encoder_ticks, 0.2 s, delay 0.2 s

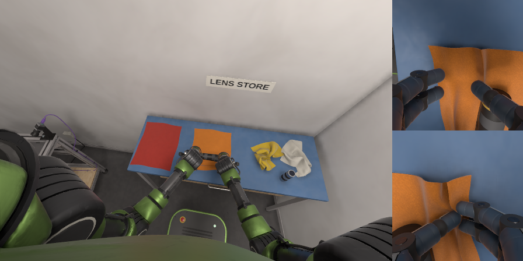R joints -26 -7 84 -24 -42 -141, 438 -78 856, 0 1 -100, -100 -1 0, 0, tips 0 -5 143, 12 7 145, -12 7 145. L joints -28 -8 91 -24 -48 -141, 433 76 887, 0 0 -100, 100 1 0, 30, tips 0 24 146, 12 -23 147, -12 -23 147. Torso joints 828. Base. Camera 99 11 1818, 51 9 -86, 17 -99 0
1749,1971,3001,1771,1569,442,0,0,-5,143,12,7,145,-12,7,145,1735,1951,3081,1773,1499,441,30,0,24,146,12,-23,147,-12,-23,147,828,0,0,2048

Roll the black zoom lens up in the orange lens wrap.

1749,1971,3000,1771,1569,442,0,0,7,137,12,-2,140,-12,-3,140,1728,1941,3080,1770,1502,453,36,0,28,146,12,-27,147,-12,-27,147,828,0,0,2048
